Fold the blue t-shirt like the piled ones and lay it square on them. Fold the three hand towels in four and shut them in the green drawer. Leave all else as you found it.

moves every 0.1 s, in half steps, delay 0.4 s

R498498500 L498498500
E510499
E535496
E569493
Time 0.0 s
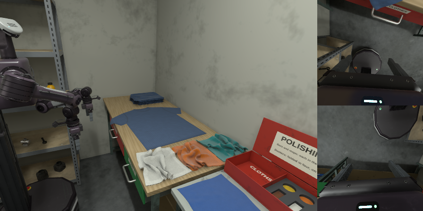C520 R381647460500600500443500582110e370543396 L367642546500600500557500418110e282619547

E599490
E616489
R496498499 E615489
E595491
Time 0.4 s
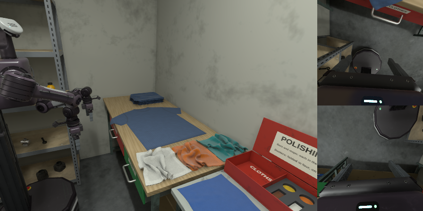C520 R381647460500600500443500582110e371542396 L368642546500600500557500418110e282619547

E561494
hold
hold
hold
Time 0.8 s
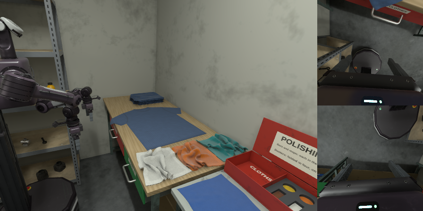C520 R381647460500600500443500582110e371542396 L368642546500600500557500418110e282619547

hold
hold
hold
E501500
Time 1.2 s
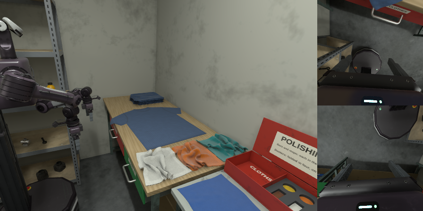C520 R381647460500600500443500582110e371542396 L368642546500600500557500418110e282619547

E514500
E540500
E574500
E605500
E628500
E639500
E636500
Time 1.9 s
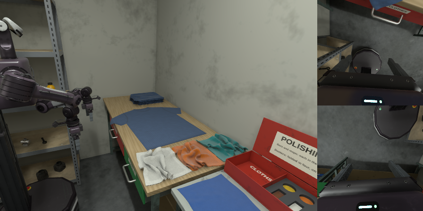C520 R381647460500600500443500582110e371542396 L368642546500600500557500418110e282619547

E620500
E593500
E557500
hold
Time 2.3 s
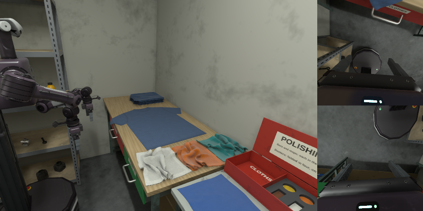C520 R381647460500600500443500582110e371542396 L368642546500600500557500418110e282619547

hold
hold
hold
hold
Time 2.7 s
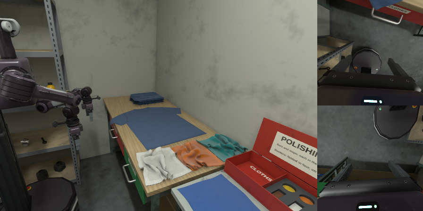C520 R381647460500600500443500582110e371542396 L368642546500600500557500418110e282619547

hold
R500496500500496500500
R502492502500492500495
R505488507500486498500
R509486509500480498490
R513484510500474500500
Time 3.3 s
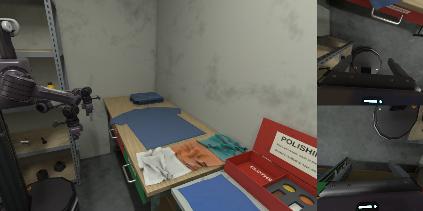C520 R381647460500600500443500582110e371542396 L368642546500600500557500418110e282619547

R516480513500470500484
R516478513500468500500
R518478515500466500495
R518476515500464500500
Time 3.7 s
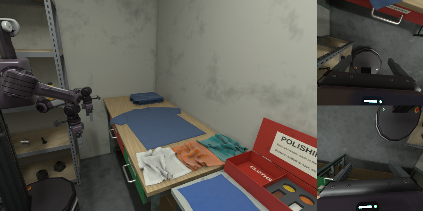C520 R383644462500600500433500574106e372540398 L368642546500600500557500418110e282619547

R518476515500464500494
R518476515500464500500
R518478515500464500494
R518478515500464498500
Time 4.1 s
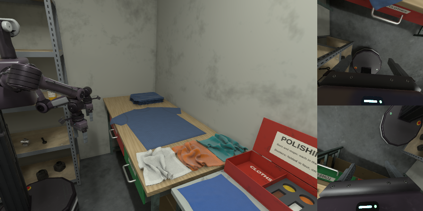C520 R387640465500600500416500555089e375534402 L368642546500600500557500418110e282619547

R518476515500466498494
R518476515500466500500
R518478515500464500494
R518478515500464500500
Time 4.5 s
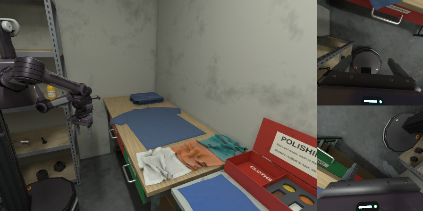C520 R392635468500600500404500530077e376528406 L368642546500600500557500418110e282619547

R518476515500466500495
R518476515500466500500
R518476515500464498494
R518478515500464500500
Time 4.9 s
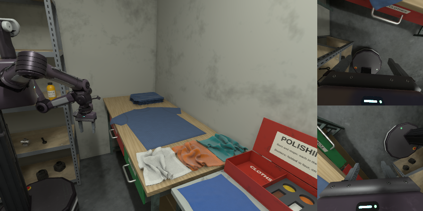C520 R396631472500600500400500503065e378523410 L368642546500600500557500418110e282619547

R516478515500466500495
R516478515500466500500
R516478515500468498496
R514482512500472498500
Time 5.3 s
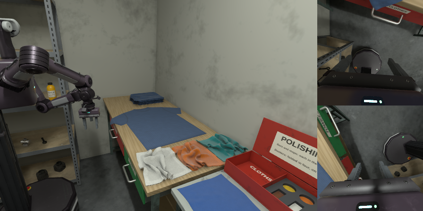C520 R401626475500600500403500476054e378519414 L368642546500600500557500418110e282619547

R511484510500478500500
R507488507500484500500
R503492505500490500500
hold
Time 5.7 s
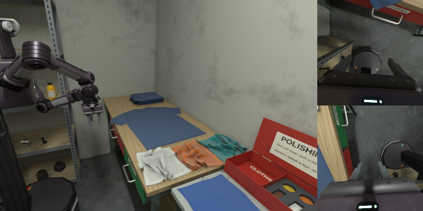C520 R405621478500600500412500452045e378515418 L368642546500600500557500418110e282619547

hold
hold
hold
R496498499
